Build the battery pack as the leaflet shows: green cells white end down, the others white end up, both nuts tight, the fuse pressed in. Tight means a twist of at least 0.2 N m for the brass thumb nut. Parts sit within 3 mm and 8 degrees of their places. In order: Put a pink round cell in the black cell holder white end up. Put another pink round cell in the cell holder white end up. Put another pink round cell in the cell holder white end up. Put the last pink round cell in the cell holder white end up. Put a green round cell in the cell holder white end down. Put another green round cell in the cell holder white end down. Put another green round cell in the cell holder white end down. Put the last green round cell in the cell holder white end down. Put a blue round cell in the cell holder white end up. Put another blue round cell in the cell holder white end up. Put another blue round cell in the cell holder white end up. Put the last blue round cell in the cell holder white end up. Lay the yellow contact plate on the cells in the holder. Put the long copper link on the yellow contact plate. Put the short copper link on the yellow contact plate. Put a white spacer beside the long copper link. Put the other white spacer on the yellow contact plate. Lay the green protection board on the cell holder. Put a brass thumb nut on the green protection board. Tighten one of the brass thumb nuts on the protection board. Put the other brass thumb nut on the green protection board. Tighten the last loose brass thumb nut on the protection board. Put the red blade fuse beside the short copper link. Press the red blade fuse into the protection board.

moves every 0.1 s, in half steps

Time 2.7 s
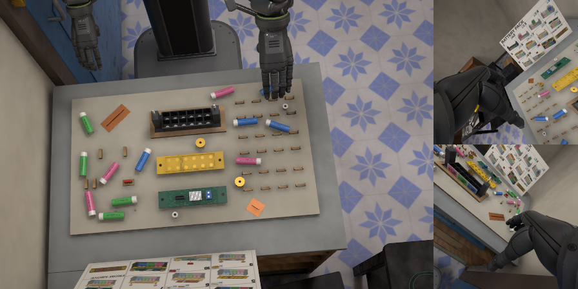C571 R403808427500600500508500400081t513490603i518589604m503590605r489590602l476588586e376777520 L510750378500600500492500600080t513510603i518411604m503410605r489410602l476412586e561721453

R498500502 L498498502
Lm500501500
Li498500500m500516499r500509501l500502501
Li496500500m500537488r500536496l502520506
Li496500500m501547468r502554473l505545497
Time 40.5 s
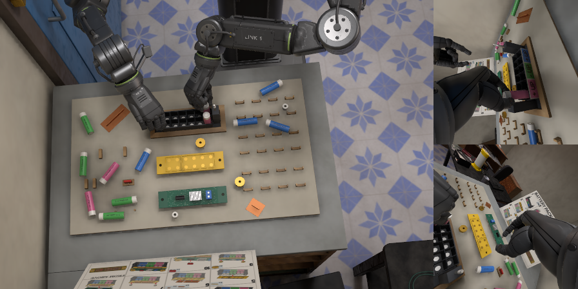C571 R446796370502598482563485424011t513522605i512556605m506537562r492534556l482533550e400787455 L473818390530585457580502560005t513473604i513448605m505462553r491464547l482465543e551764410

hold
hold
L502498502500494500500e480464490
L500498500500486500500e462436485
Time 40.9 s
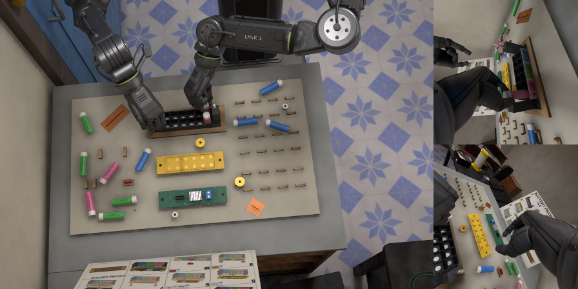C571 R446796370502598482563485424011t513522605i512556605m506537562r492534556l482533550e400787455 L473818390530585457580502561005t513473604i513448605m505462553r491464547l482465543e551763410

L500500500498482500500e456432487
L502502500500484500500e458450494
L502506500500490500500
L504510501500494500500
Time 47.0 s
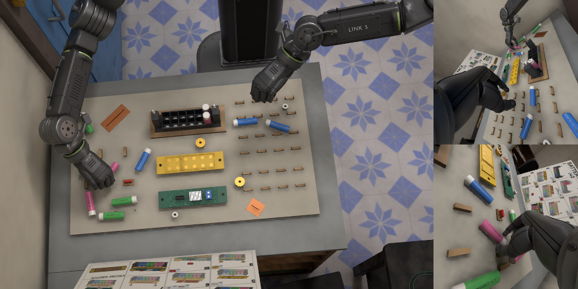C571 R405833346489598484581500442013t513521605i513558605m506537562r492534556l482533550e406782436 L509804390490597480579520557010t513477605i513444606m506463562r492467556l482467550e605747420

hold
hold
hold
Rt500504500i500498500
Rt500506500i500495500
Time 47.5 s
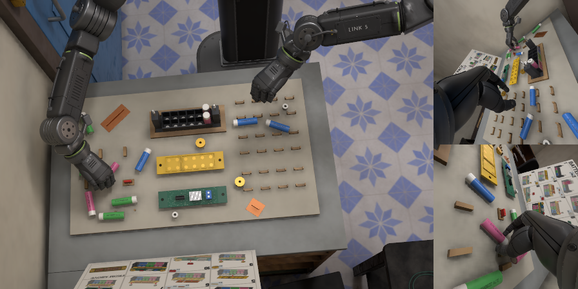C571 R405834346488598484581500442012t513522605i513557605m506537562r492534556l482533550e406782435 L509804390490597480579520557010t513477605i513444606m506463562r492467556l482467550e605747420

Rt500506500
Rt500506500i501495500
Rt500502499i500498499
Rt500503499i500497499m500500499r500500499l500500499
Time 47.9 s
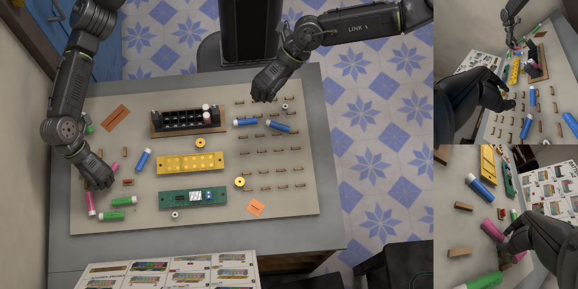C571 R405834346488598484581500442007t513526605i513554606m506537562r492534556l482533550e406782435 L509804390490597480579520557010t513477605i513444606m506463562r492467556l482467550e605747420

Ri500497499m500500498r500500498l500500498
R502494502
R502488502r500500498
R501480504
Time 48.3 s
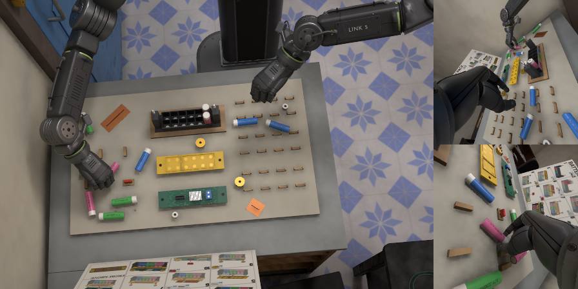C571 R405833345488598484581500442007t513526605i513554605m506537560r492534554l482533548e406782435 L509804390490597480579520557010t513477605i513444606m506463562r492467556l482467550e605747420

R501474504
R502466502
R502462502
R502462502
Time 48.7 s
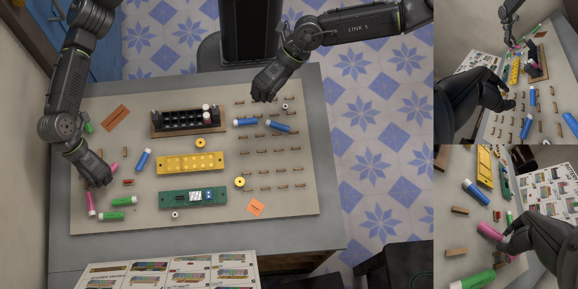C571 R405829346488598484581500442007t513526605i513554605m506537560r492534553l482533548e405781436 L509804390490597480579520557010t513477605i513444606m506463562r492467556l482467550e605747420

R504464503
R502472502
R502478502
hold
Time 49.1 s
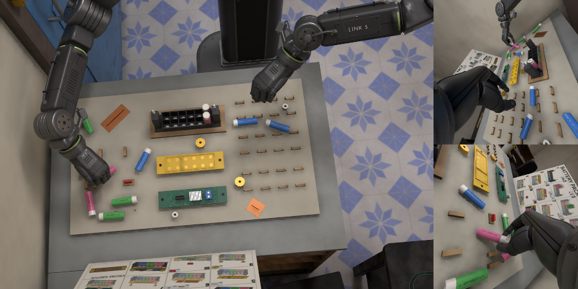C571 R405824346488598484581500442007t513526605i513554605m506537560r492534553l482533548e403780437 L509804390490597480579520557010t513477605i513444606m506463562r492467556l482467550e605747420

hold
hold
hold
Rt501505498i501496499m500500499
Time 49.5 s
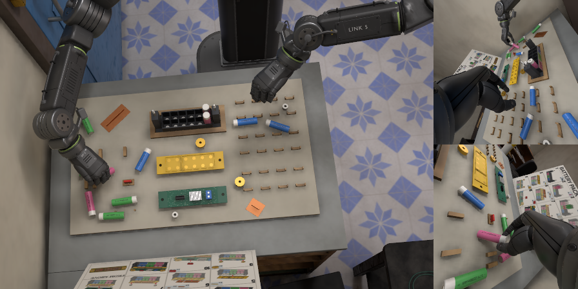C571 R405824346488598484581500442007t513526605i513554605m506537560r492534553l482533548e403780437 L509804390490597480579520557010t513477605i513444606m506463562r492467556l482467550e605747420

R502494502t501511496i501490497m500500498r500500499l501501499
R504482503498500498500t502518494i503484494m500500497r500500498l501501498
R505466505494498497500t502519493i503481493
R519452516487490493500m500500497r500500498l500500498
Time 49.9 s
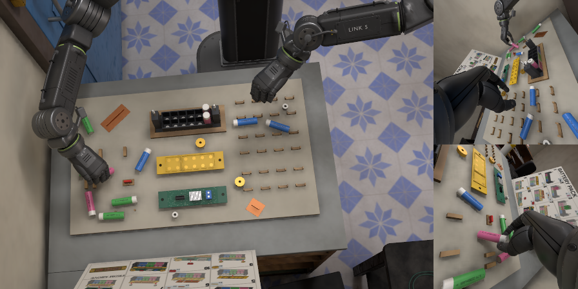C571 R405822346489598484581500442005t513528604i513553605m506537558r492534552l482534547e403779437 L509804390490597480579520557010t513477605i513444606m506463562r492467556l482467550e605747420

R537444530480482488500r500500498l500500498
R558448546470470486500m500500498r500500498
R577454557465460483500m500500498r500500498l500500498
R590464564462452485500
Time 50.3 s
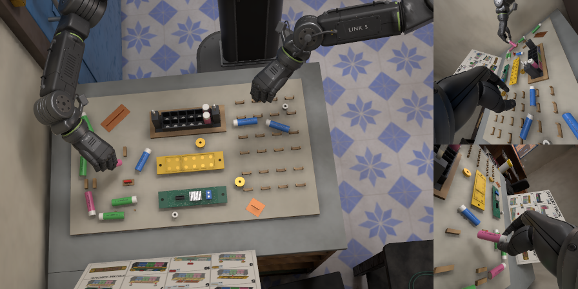C571 R412814350497596471587488452004t513528604i513553605m506537555r492534549l482534545e399782446 L509804390490597480579520557010t513477605i513444606m506463562r492467556l482467550e605747420

R595472567461448489500m500500498r500501499l500501499
R597478568461446492500
R599482568462446497500
R599482568463448501500m500501499r499501499l500501499
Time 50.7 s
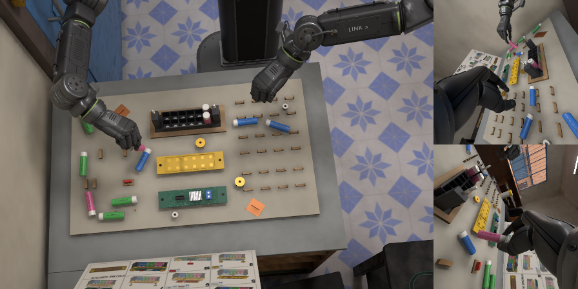C571 R430809361515585450596476488004t513528604i513553605m506537553r492535548l482535544e399787456 L509804390490597480579520557010t513477605i513444606m506463562r492467556l482467550e605747420

R601482568465452503500
R601480566464458507500
R601482566465462512500
R603482567466470516500
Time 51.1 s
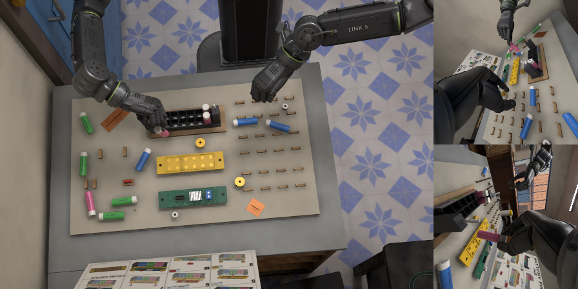C571 R446805371525575439597480516005t513528604i513553605m506538553r491535547l482535543e401791463 L509804390490597480579520557010t513477605i513444606m506463562r492467556l482467550e605747420

R603482567468478518500
R596484563472486517500
R585486555477494514500
R565494543484498511500
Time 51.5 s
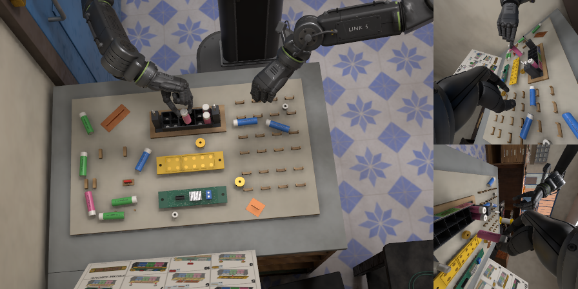C571 R460803380525567430596493527005t513528604i513553605m506538553r491535547l482535543e402793469 L509804390490597480579520557010t513477605i513444606m506463562r492467556l482467550e605747420

R547500531488500508500
hold
R512500511
hold
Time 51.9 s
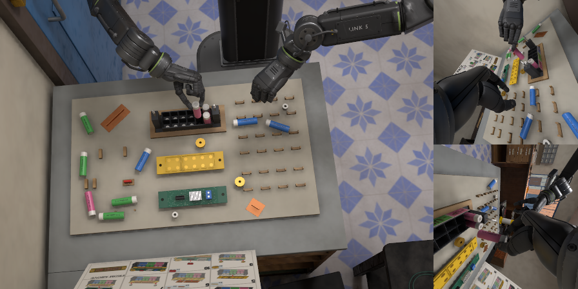C571 R467803384522564426596499527005t513528604i513553605m506538553r491535547l482535543e403794471 L509804390490597480579520557010t513477605i513444606m506463562r492467556l482467550e605747420

hold
hold
R502500502502500500500
R500500500506500501500
R500502500508500502500
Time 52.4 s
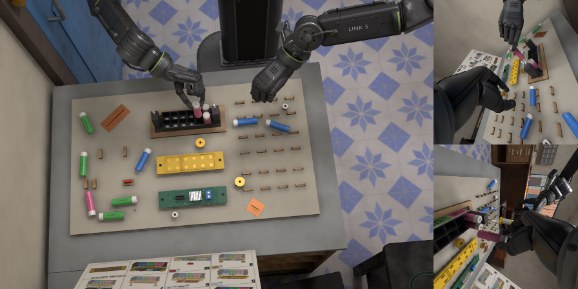C571 R468803384522565427596499527005t513528604i513553605m506538553r491535547l482535543e403794470 L509804390490597480579520557010t513477605i513444606m506463562r492467556l482467550e605747420

R500504500510500502500
R500512502
R500522502
R501534504
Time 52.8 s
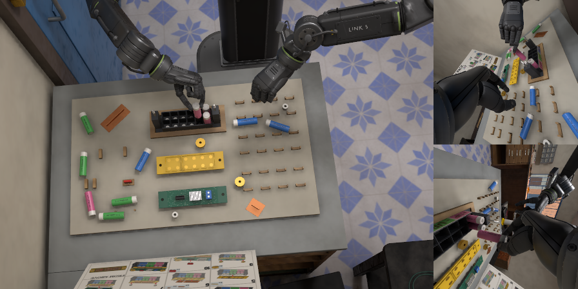C571 R468805384521568430596498527005t513528604i513553605m506538553r491535547l482535543e403794469 L509804390490597480579520557010t513477605i513444606m506463562r492467556l482467550e605747420

R502540502
R502538502
R500532502
R500522502
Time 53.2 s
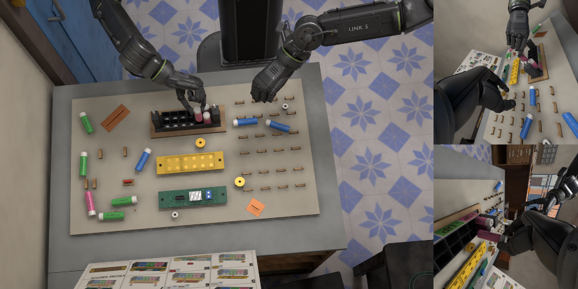C571 R468812384521568430596498527005t513528604i513553605m506538553r491535547l482535543e404795471 L509804390490597480579520557010t513477605i513444606m506463562r492467556l482467550e605747420

R500514502
hold
hold
hold
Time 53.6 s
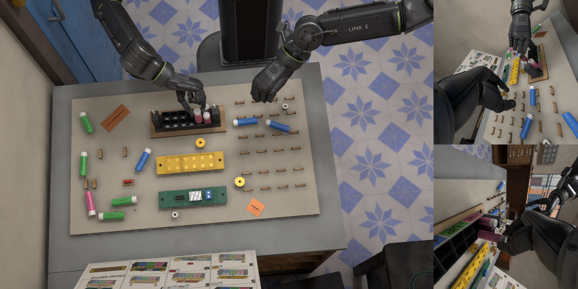C571 R467813384521568430596498527005t513528604i513553605m506538553r491535547l482535543e405795472 L509804390490597480579520557010t513477605i513444606m506463562r492467556l482467550e605747420

hold
R502500502
R502504502
R502506502
R500508502
R500508502
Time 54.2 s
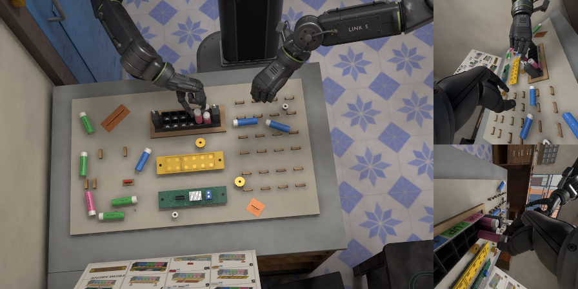C571 R468814384521568430596498527005t513528604i513553605m506538553r491535547l482535543e405796472 L509804390490597480579520557010t513477605i513444606m506463562r492467556l482467550e605747420

R500508502t501517494r500501500
R502508502
R502508502
R502508502
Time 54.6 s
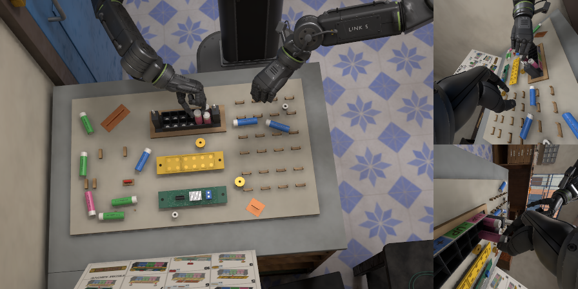C571 R467816384521568430596498527005t513528604i513553605m506538553r491536547l482535543e405796472 L509804390490597480579520557010t513477605i513444606m506463562r492467556l482467550e605747420

R501508504
R499508504
hold
hold
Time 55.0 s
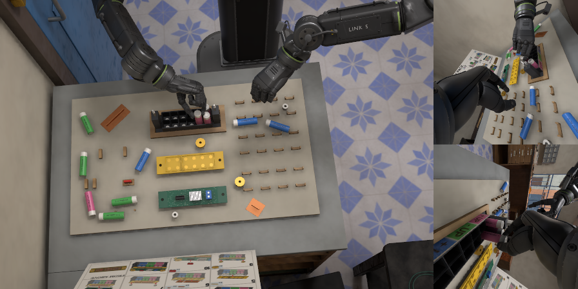C571 R467818384521568430596498527005t513528604i513553605m506538553r491536547l482535543e406796473 L509804390490597480579520557010t513477605i513444606m506463562r492467556l482467550e605747420

hold
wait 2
Rt500509497i501490497
Rt500499500i500499500
Ri500501500
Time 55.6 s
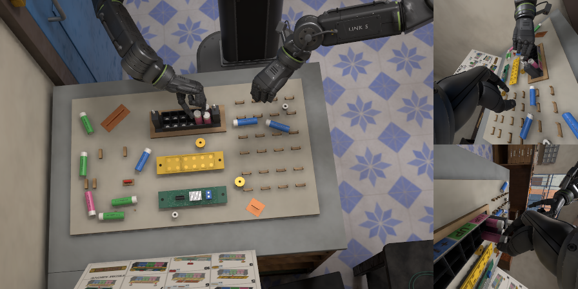C571 R467818384521568430596498527007t513526604i513553605m506538553r491536547l482535543e406796473 L509804390490597480579520557010t513477605i513444606m506463562r492467556l482467550e605747420

Rt500499500i500502500
Rt500499500i500502500
Ri500502500
R502490500
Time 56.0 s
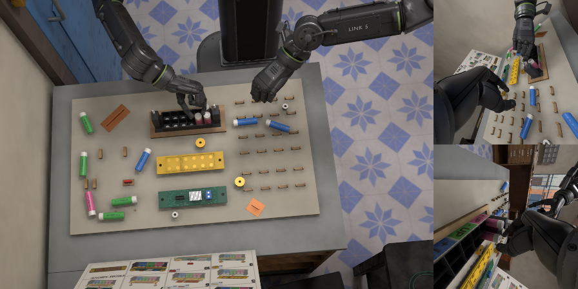C571 R467818384521568430596498527009t513525604i513555605m506538553r491536547l482535543e406796473 L509804390490597480579520557010t513477605i513444606m506463562r492467556l482467550e605747420

R502476500i500502500
R493464495502508500500t500498500i500501500m500499502r500500501l500500501
R479462484508522502500i500499500m500499505r500498503l500499503e501498486
R463470470516538501500i500499500r500497504l501497504
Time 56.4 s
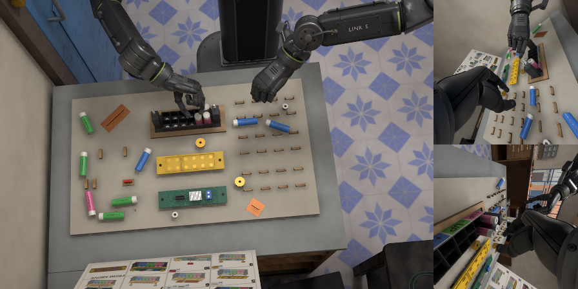C571 R465813383516570430598498521011t513523605i513556605m506537556r491535549l482535544e405795472 L509804390490597480579520557010t513477605i513444606m506463562r492467556l482467550e605747420

R453482458522550502500r500499505l500499503
R446492453526560501500m499500502
R444498451529566499500r500500503l500500501
R446502451529570495500m500500502r500500502l500500501e532520463
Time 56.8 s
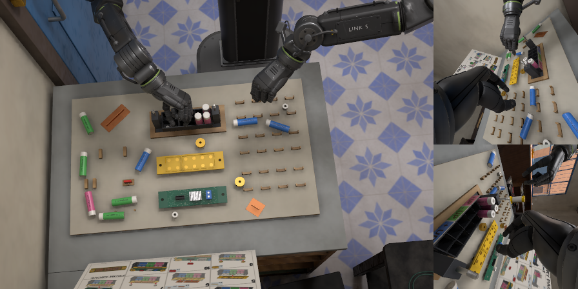C571 R456812375494580441599498487011t513523604i513556605m505537558r492534554l482534547e407796468 L509804390490597480579520557010t513477605i513444606m506463562r492467556l482467550e605747420

R448502453530570494500m500500502r500500502l500500501e532520459
R451502456528572491500l500500501e515502456
R451504456529572487500m500500502r500500501l500500501e493484454
R451504458527572485500m500500502e483474452
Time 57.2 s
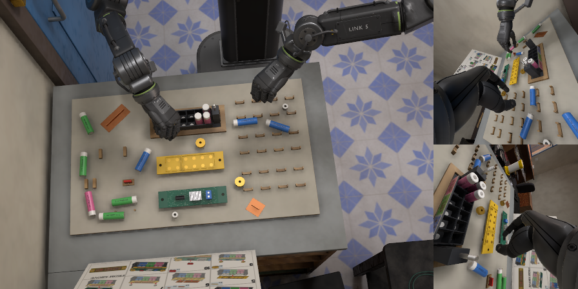C571 R448813369480589458588498453011t513523604i513556605m505537560r492534555l481534548e409797461 L509804390490597480579520557010t513477605i513444606m506463562r492467556l482467550e605747420

R451504458526572483500l501500501e477468453
R451504460522574480500m500500502l501499502e480470455
R453504460521574477500l501500501e479468459
R452504462517574473500l500500501e481468462
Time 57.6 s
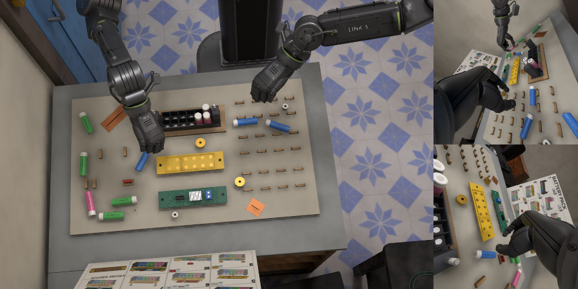C571 R439815361479596484557499418010t513523604i513556605m505537562r492534555l482533550e406792453 L509804390490597480579520557010t513477605i513444606m506463562r492467556l482467550e605747420

R450504462515572472500e484468466
R450504464512572470500e492478470
R450504464508572469500e503490474
R452504464506572469500e502492478
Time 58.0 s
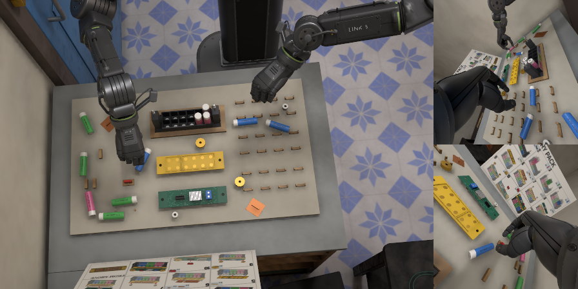C571 R431816355492600497518499402011t513523604i513556605m505537562r492534555l482533550e404788448 L509804390490597480579520557010t513477605i513444606m506463562r492467556l482467550e605747420

R452506466502572468500e510498481
R450506466498572469500e518508483
R451506468496572469500e527518487
R449506468492572470500e531522486
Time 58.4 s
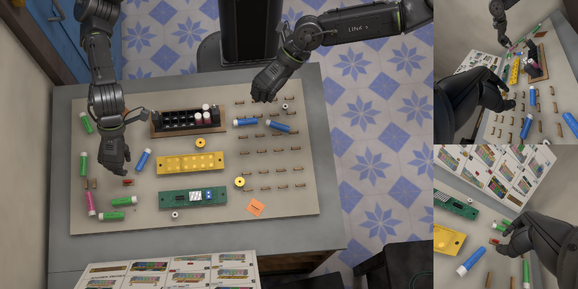C571 R423817349510599497477499403010t513523604i513556605m505537562r492534555l482533550e406789446 L509804390490597480579520557010t513477605i513444606m506463562r492467556l482467550e605747420

R449508468490572469500
R449508468485572471500
R449508468483572474500
R448510465480572476500
